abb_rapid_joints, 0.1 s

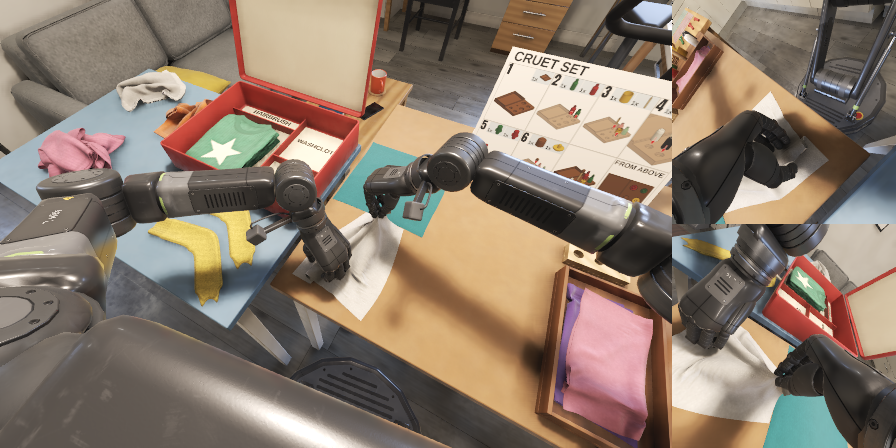R joints 75 19 -88 89 78 -49 -8, 456 72 93, 0 0 -100, 24 97 0, 0, tips 14 42 125, 22 52 126, 3 50 127, -13 47 122, -28 49 109. L joints 52 50 -74 113 80 -72 -57, 324 163 21, 10 21 -97, 40 89 24, 30, tips 15 -24 124, 21 -70 126, 4 -69 126, -13 -70 122, -28 -71 110. Torso joints 291. Base. Head 20 54. Camera 80 26 608, 51 20 -84, 34 -94 -1
T_ROB_R: MoveAbsJ [74.6,18.9,-87.6,88.9,77.6,-49.4,-7.6], vmax, fine, tool0;
T_ROB_R: g_MoveTo 0.0;
T_ROB_R: Set_thumb [13.9,41.9,125.2];
T_ROB_R: Set_index [21.8,51.7,125.9];
T_ROB_R: Set_middle [3.4,50.3,127.1];
T_ROB_R: Set_ring [-12.7,46.8,121.8];
T_ROB_R: Set_little [-27.6,49.0,109.5];
T_ROB_L: MoveAbsJ [52.1,49.9,-73.8,113.4,80.2,-72.2,-57.2], vmax, fine, tool0;
T_ROB_L: g_MoveTo 30.4;
T_ROB_L: Set_thumb [15.1,-24.0,124.3];
T_ROB_L: Set_index [21.1,-69.6,125.8];
T_ROB_L: Set_middle [3.9,-69.1,125.7];
T_ROB_L: Set_ring [-12.7,-69.6,121.8];
T_ROB_L: Set_little [-27.6,-71.3,109.6];
Set_torso [290.6];
Set_base [0.0,0.0,0.0];
Set_head [20.1,54.3];

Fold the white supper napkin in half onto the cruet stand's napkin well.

T_ROB_R: g_MoveTo 0.1;
T_ROB_R: Set_thumb [17.6,65.1,115.9];
T_ROB_R: Set_index [20.3,38.6,121.0];
T_ROB_R: Set_middle [4.7,40.9,122.7];
T_ROB_R: Set_ring [-12.7,46.7,121.8];
T_ROB_R: Set_little [-27.5,49.0,109.5];
T_ROB_L: MoveAbsJ [52.2,50.0,-73.8,113.8,80.1,-72.4,-56.9], vmax, fine, tool0;
T_ROB_L: g_MoveTo 32.1;
T_ROB_L: Set_thumb [15.2,-23.5,124.3];
T_ROB_L: Set_index [21.1,-70.6,124.8];
T_ROB_L: Set_middle [3.9,-70.1,124.7];
T_ROB_L: Set_ring [-12.6,-70.2,121.8];
T_ROB_L: Set_little [-27.6,-73.3,109.6];
Set_head [20.0,54.3];
